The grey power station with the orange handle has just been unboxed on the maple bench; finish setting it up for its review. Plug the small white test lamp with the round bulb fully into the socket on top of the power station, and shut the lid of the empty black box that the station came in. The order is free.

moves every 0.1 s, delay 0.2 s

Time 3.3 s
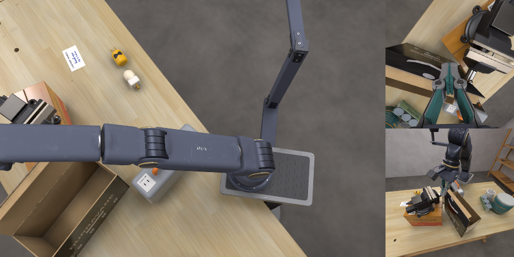C572 R399706304481597514518489598000e477683301

R510527493499500499500
R522519486498500497500
R530510479495500494500
R533507476493500491500
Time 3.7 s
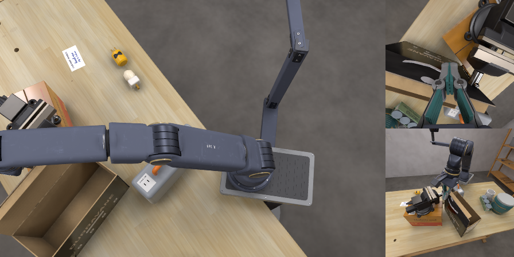C572 R402715301482597514518489598000e483676300

R533511476492500489500
R531518478492500489500
R526524481495500492500
R521526485
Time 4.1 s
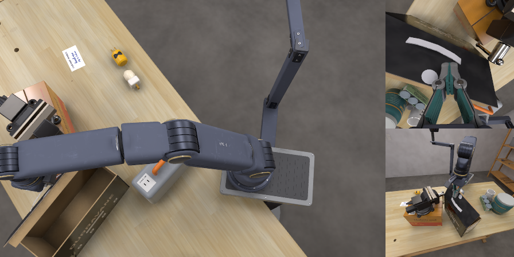C572 R416720291495600503517497599000e491669300

R515526489499500499500
R511525493
R506521496
R503517498
